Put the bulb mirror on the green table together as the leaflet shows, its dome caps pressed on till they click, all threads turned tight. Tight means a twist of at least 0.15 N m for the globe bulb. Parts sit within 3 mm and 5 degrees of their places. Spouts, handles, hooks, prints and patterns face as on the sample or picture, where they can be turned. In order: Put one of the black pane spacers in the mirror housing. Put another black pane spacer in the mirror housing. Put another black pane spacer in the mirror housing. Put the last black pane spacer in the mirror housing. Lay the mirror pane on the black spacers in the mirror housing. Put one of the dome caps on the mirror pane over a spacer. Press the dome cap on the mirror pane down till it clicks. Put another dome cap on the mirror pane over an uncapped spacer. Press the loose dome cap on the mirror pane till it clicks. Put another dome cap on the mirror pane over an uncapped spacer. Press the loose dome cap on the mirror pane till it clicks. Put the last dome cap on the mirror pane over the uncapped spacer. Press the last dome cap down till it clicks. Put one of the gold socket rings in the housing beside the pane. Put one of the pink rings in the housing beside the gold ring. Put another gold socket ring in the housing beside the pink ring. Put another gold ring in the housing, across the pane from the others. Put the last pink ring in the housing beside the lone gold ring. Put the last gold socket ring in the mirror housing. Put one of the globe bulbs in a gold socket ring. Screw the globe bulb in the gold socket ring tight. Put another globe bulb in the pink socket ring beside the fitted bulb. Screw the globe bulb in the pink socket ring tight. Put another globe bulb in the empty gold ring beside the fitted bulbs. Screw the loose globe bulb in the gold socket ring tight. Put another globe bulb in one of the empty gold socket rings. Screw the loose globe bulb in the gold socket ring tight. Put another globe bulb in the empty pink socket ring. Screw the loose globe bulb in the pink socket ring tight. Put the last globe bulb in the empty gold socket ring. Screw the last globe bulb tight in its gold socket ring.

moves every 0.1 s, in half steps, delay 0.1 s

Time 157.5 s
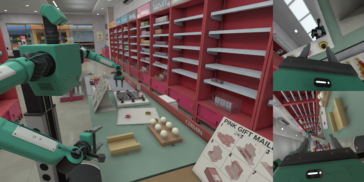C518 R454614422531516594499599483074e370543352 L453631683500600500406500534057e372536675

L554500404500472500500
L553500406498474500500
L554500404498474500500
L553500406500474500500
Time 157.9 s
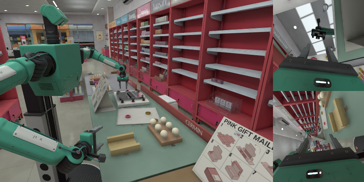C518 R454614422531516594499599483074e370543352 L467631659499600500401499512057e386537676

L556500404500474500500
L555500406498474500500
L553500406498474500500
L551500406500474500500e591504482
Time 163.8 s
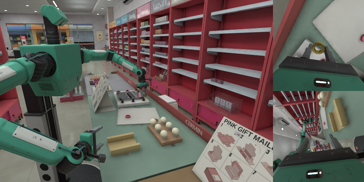C518 R454614421531516594499599483074e370543352 L515634618513598486427500432045e429543664

L490530559495500495500
L496534536
L497534518
L497520506
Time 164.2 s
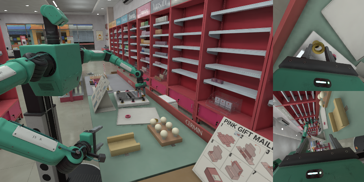C518 R454614422531516594499599483074e370543352 L513641629516597483426500432045e426545665

hold
hold
hold
hold
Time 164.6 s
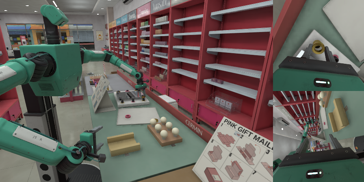C518 R454614422531516594499599483074e370543352 L513643630516597483427501432045e426546665

hold
hold
L498498502
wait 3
L502506500
L506514503
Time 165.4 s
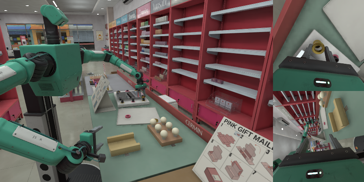C518 R454614422531516594499599483074e370543352 L513644630516597483427501432045e427546665

L508510499502500502500
L507504495505500505500
L503504494512500512500
L498506498519500518500
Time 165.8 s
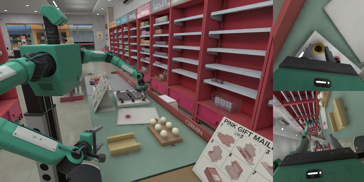C518 R454614422531516594499599483074e370543352 L515646629511599487427500432045e431547662

L498510502521500518500
L498516502520500516500e544500471
L498520502512500510500
L498516502
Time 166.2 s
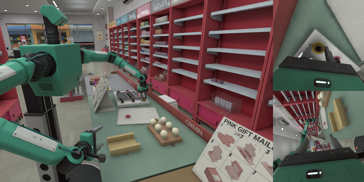C518 R454614421531516594499599483074e370543352 L515649629500600500427500432045e439547657

L496510501
hold
hold
hold
L498498500500500500511
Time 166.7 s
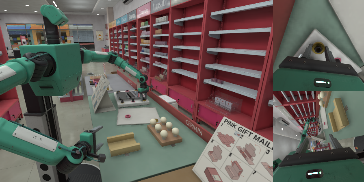C518 R454614421531516594499599483074e370543352 L514651630500600501427500432045e440548657

hold
hold
hold
L500496500
L500480500
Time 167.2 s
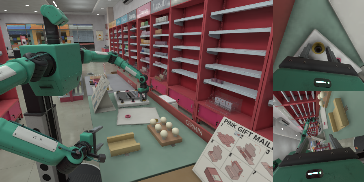C518 R454614421531516594499599483074e370543352 L515651630500600501427500432056e440548657

L498458500
L491432492
L485418479
L474428455500502500500e486472512
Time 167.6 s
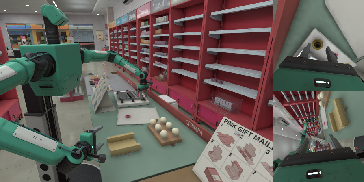C518 R454614422531516594499599483074e370543352 L513638627500600501427500432056e436543660

L462450428500506500500e497476504
L457474413500508500500
L453494408500506500500
L452502406500506502500
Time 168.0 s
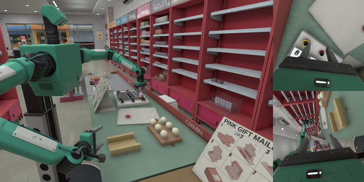C518 R454614421531516594499599483074e370543352 L505631609500600501424501436056e436540660

L450504406500506502500
L450504406498508500500
L449504408498508500500e535504474
L452502406500506500500e545502465
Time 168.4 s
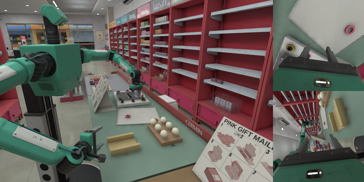C518 R454614421531516594499599483074e370543352 L495632589500600501420500440056e442542656

L454504406500506500503e545510463
L451512408498508502500e546516459
L453520412498508502500e549518452
L461532424500506500500e545528453
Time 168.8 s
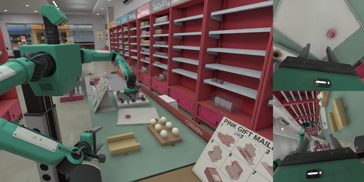C518 R454614421531516594499599483074e370543352 L485635568500600501417500444059e452545647

L468542439500504500500e538530456
L475554457
L483558471
L490554486
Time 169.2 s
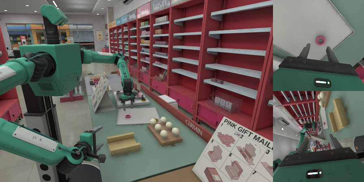C518 R454614421531516594499599483074e370543352 L480647558500600501416500446059e458552639

L497542495498500500500
L498522502
L498506502
hold
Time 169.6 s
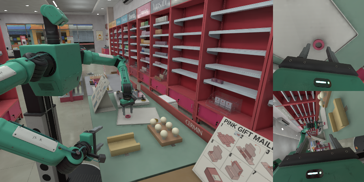C518 R454614421531516594499599483074e370543352 L479652557500600500416500446059e459556637

hold
hold
hold
L497498504
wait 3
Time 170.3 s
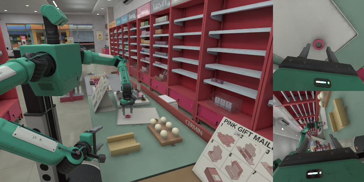C518 R454614421531516594499599483074e370543352 L479652557500600500416500446059e459556637

L500512502
L500524500
L500526500
L500522502
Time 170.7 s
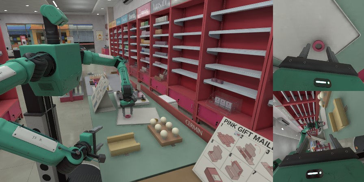C518 R454614421531516594499599483074e370543352 L479656557500600500416500446059e459558636

L498514502
hold
hold
L498498502500500500460
L498498502500500500460
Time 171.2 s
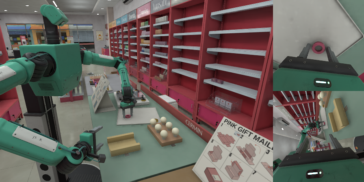C518 R454614421531516594499599483074e370543352 L479658557500600501416500446059e459559636

L500500502500500500460
L500500502500500500490
L498498502500500500490
L498498502500500500490
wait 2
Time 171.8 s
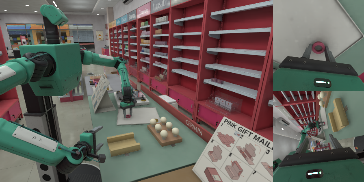C518 R454614421531516594499599483074e370543352 L479658557499600501416500446045e459559635

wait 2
L498482502
L499460504e501476508
L500436512e495462519
L498420520e487454530
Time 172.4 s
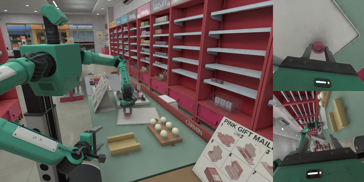C518 R454614421531516594499599483074e370543352 L480648558500600501416500446045e458554638

L501416539498500498500e472450544
L504424558496500497500
L509444577492500497500
L511464589491500494500
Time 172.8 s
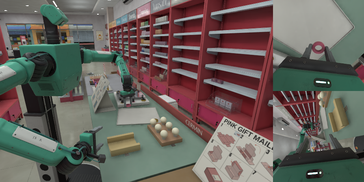C518 R454614421531516594499599483074e370543352 L481634572502600496416500446045e448545651

L511482595491500494500
L511496597491500494500
L513502600491500494500
L513504598493500495500
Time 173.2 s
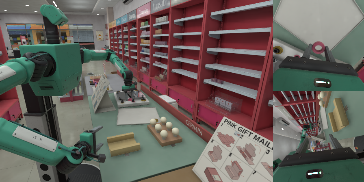C518 R454614421531516594499599483074e370543352 L483633590506599490416499446045e429542664

L513504598493500493500
L511506597491500492500
L511510595491500494500
L511514589491500494500
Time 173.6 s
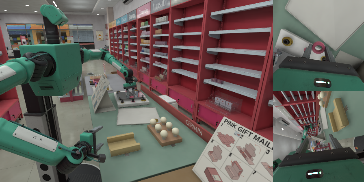C518 R454614421531516594499599483074e370543352 L486634611510598483416500446045e413541671

L509522575493500495500
L506530558
L504534535
L501532516e513498498
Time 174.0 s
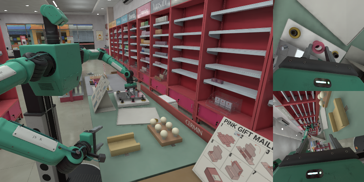C518 R454614422531516594499599483074e370543352 L488642625512597480416500446045e409541672

L499518506
hold
hold
L498498500
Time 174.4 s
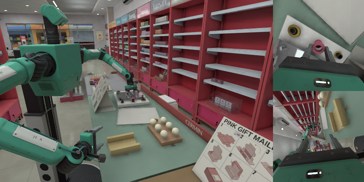C518 R454614422531516594499599483074e370543352 L488643625513597481416500446045e410541672

hold
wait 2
L498498498
hold
hold
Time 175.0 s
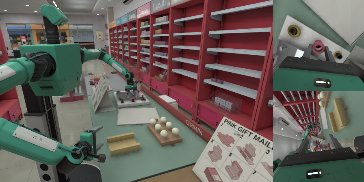C518 R454614422531516594499599483074e370543352 L488643625513597481416500446045e411541672

hold
L500508500
L502514500
L503510496502500500500
L503504494508500503500
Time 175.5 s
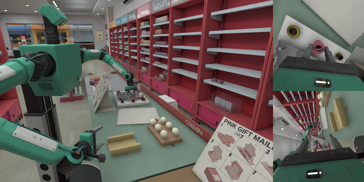C518 R454614422531516594499599483074e370543352 L489645625513597481416500446045e412542671

L501504494515500509500
L498506498520500514500
L498512500522500514500
L498518502522500514500
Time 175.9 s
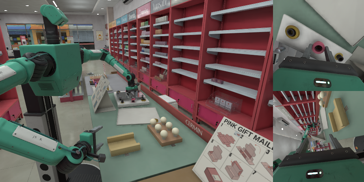C518 R454614422531516594499599483074e370543352 L489647624505600492416500446045e420543668

L498520502515500509500
L498516502
L496508501
hold
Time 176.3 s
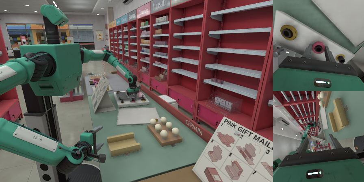C518 R454614421531516594499599483074e370543352 L489651624500600501416500446045e424544666

hold
hold
L498500500500500500511
hold
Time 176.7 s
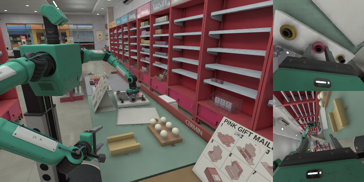C518 R454614421531516594499599483074e370543352 L489651624500600500416500446056e424544666

hold
hold
L500496500
L500478502
L500456500
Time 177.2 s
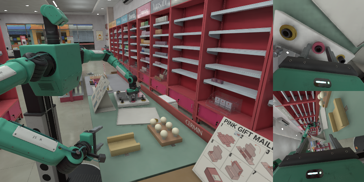C518 R454614422531516594499599483074e370543352 L489648624500600500416500446056e424544667

L502430490
L510414475
L524428447e528480489
L536454423
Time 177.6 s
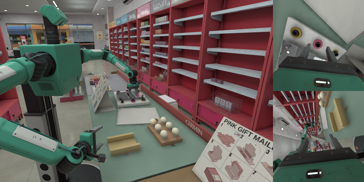C518 R454614422531516594499599483074e370543352 L492634618500600500416500446056e423540667

L545478408
L546496402
L546502402
L546502403
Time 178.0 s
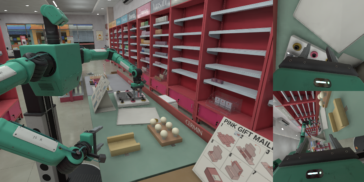C518 R454614421531516594499599483074e370543352 L502632597500600501416500446056e441541657

L546500403e584506430
L546502403e578506427
L546502403e573506424
L546502403500500500497
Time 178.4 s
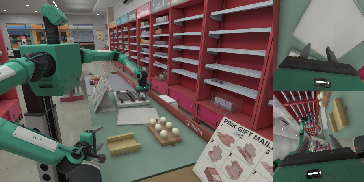C518 R454615421531516594499599483074e370543352 L514633573500600501416500446054e458542641

L548500403
L545502404
L545508404
L545516406e548520403
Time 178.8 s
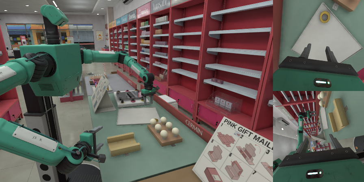C518 R454614421531516594499599483074e370543352 L524634554499600501416500446053e470546622

L539530420e536522411
L532542433
L523554453
L515560470
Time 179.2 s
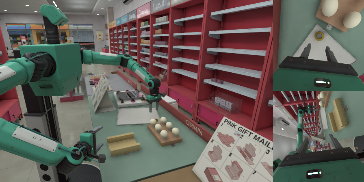C518 R454615421531516594499599483074e370543352 L532644538499600501416500446053e476552605

L507556485
L501544494
L500524502
hold
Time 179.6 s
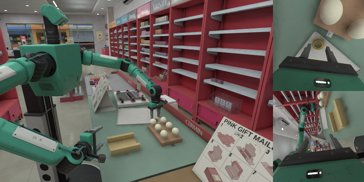C518 R454614421531516594499599483074e370543352 L533653537499600501416500446053e476559600

L498498502
hold
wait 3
L497496504
hold
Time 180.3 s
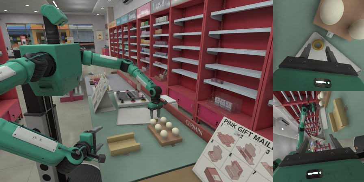C518 R454614421531516594499599483074e370543352 L533653537500600501416500446053e476559600

L499498504
hold
hold
L498510500
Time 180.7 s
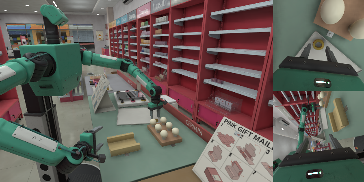C518 R454614421531516594499599483074e370543352 L533652537500600501416500446053e476559600

L500522500e501512484
L500528502e501514482
L500524502
L498514502
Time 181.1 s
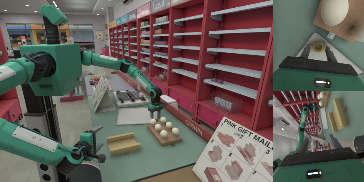C518 R454615421531516594499599483074e370543352 L533658537500600501416500446053e476561597

hold
hold
L498498502498500500460
L500498502498500500460
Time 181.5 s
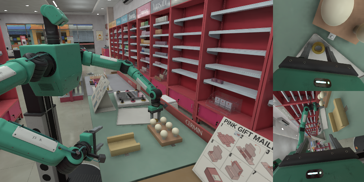C518 R454614421531516594499599483074e370543352 L533658537500600501416500446051e476562598

L499498504500500500460
L498498502500500500490
L498498502500500500490
L498498502500500500490
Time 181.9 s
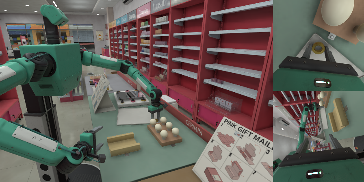C518 R454614421531516594499599483074e370543352 L533658537500600501416500446045e476562598

hold
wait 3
L498478502
L497456504
L492430511
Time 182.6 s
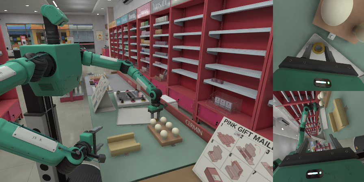C518 R454615421531516594499599483074e370543352 L533655536500600501416500446045e476559599

L482414519e499446542
L471410536498500500500
L458422552498500500500
L445444567494500497500
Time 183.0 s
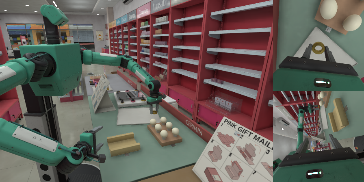C518 R454615421531516594499599483074e370543352 L529638542501600500416500446045e474548613

L436466576492500497500
L431486581492500497500e449482594
L431496581494500497500
L431502581494500497500
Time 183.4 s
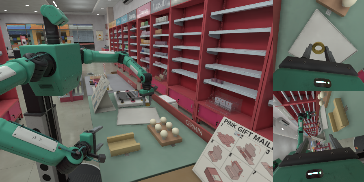C518 R454614421531516594499599483074e370543352 L513632560504600495416501446045e462543635

L431504581494500497500
L431504581494500497500
L431504581494500497500
L433502581494500497500
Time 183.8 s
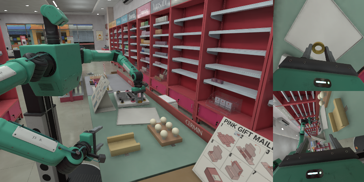C518 R454614421531516594499599483074e370543352 L500633575507599491416501446045e445543653

L433502581494500497500e409488565
L431504579494500497500
L431502579494500497500
L431502581494500497500
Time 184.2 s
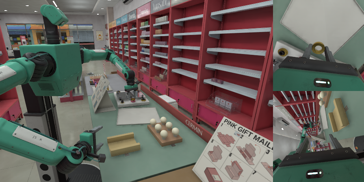C518 R454614421531516594499599483074e370543352 L483634595510599486416500446045e423541667

L433504580494500497500
L433508578494500497500
L436512574494500497500
L446520564494500497500
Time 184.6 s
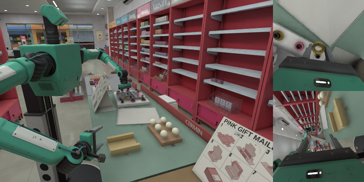C518 R454614422531516594499599483074e370543352 L469635612512598482416500446045e399539675

L459530550
L474536530
L487534516
L493520505
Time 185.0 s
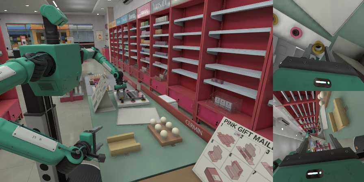C518 R454614422531516594499599483074e370543352 L463642619513597480416500446045e393538675

hold
L498498502
hold
L500500500
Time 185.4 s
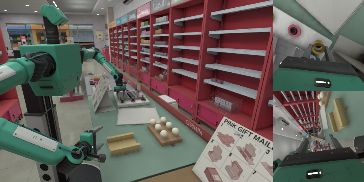C518 R454614422531516594499599483074e370543352 L462643620513597480416500446045e393538675

L501508496
L501514494
L503510494502500500500
L503504494508500503500
